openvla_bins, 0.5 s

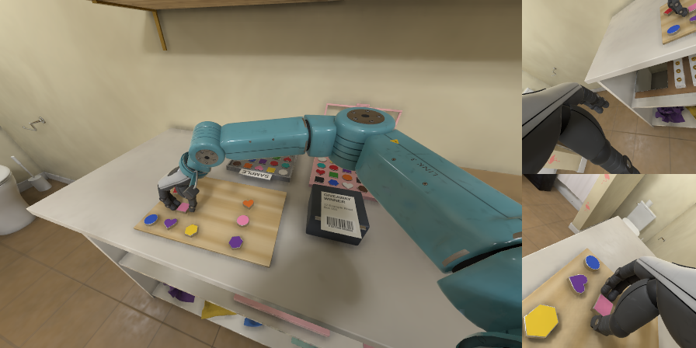R -210 86 469, -2 78 62, -97 -17 19, 35, tips 15 22 124, 24 72 125, 7 71 125. L -446 221 200, 0 79 62, 41 56 -72, 96, tips 15 12 123, 21 -106 124, 4 -106 125. Base. Head -24 38. Camera 380, 0 -79 -62

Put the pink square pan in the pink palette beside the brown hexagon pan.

128 128 128 128 128 128 29 129 133 127 127 125 128 128 127 128 128 128 128 128 128 128 255 128 128 128 128 128 128 128 128 128 128 128 128 128 128
